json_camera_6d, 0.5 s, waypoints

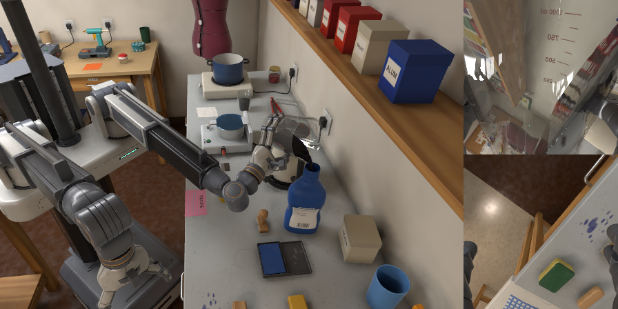R -199 293 633, 0 78 62, 70 -45 56, 126, tips 0 -75 146, 12 74 147, -12 74 147. L 157 -60 898, 60 -70 40, 47 71 53, 101, tips 0 56 146, 12 -62 147, -12 -61 147. Camera 826, -1 -78 -62
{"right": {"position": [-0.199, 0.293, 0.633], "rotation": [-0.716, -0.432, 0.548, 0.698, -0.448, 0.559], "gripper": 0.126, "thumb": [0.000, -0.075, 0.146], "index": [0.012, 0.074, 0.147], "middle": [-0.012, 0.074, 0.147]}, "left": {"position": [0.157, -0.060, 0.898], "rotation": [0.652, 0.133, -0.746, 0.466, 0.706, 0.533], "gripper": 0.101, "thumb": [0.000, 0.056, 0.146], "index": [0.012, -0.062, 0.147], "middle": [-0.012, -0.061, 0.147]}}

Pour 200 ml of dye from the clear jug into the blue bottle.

{"right": {"position": [-0.199, 0.293, 0.633], "rotation": [-0.717, -0.432, 0.547, 0.697, -0.449, 0.559], "gripper": 0.126, "thumb": [0.000, -0.075, 0.146], "index": [0.012, 0.074, 0.147], "middle": [-0.012, 0.074, 0.147]}, "left": {"position": [0.157, -0.062, 0.895], "rotation": [0.658, 0.161, -0.736, 0.453, 0.697, 0.556], "gripper": 0.086, "thumb": [0.000, 0.021, 0.144], "index": [0.012, -0.033, 0.149], "middle": [-0.012, -0.029, 0.148]}}
